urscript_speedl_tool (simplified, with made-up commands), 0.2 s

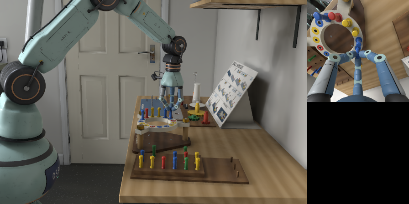R 79 347 1260, -1 100 -1, 91 1 41, 7, tips 0 -12 146, 10 6 146, -9 6 146. Base. Camera 485, 0 25 97, 100 -2 0

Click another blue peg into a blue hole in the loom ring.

speedl(in_tool([0.001, 0.002, 0.051, 0.00, 0.00, 0.00]), a=5)
rq_move(255)
set_thumb([0.000, 0.000, 0.000])
set_index([0.000, 0.000, 0.000])
set_middle([0.000, 0.000, 0.000])
set_base([0.000, 0.000, 0.00])
